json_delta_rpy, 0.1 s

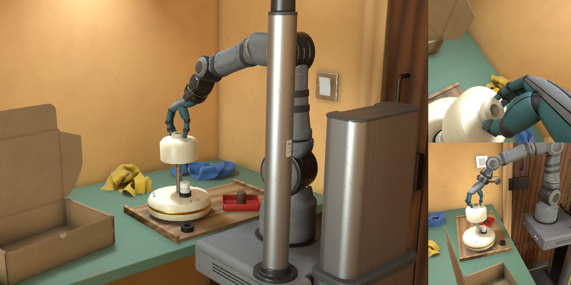R 484 5 250, 1 0 -100, 98 18 0, 32, tips 13 17 105, 20 63 106, 4 61 105. Base. Camera -790 904 617, 75 -61 -25, -63 -78 0

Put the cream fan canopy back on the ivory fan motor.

{"arm": {"position": {"x": -0.1, "y": 0.0, "z": -8.4}, "grip": 0.21, "thumb": {"thumb_x": 0.0, "thumb_y": 1.0, "thumb_z": 0.0}}}
